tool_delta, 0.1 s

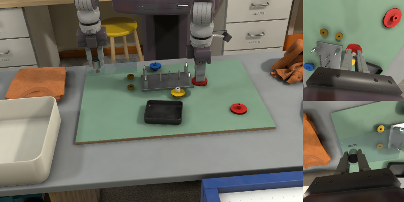R -223 612 1074, 0 100 0, 100 0 7, 27. L 134 642 1004, 0 100 1, 7 1 -100, 15. Base. Camera 1493, -3 59 80, 100 5 0

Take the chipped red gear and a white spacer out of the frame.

R500500499500500500492 L524538520499500500493 B500500500
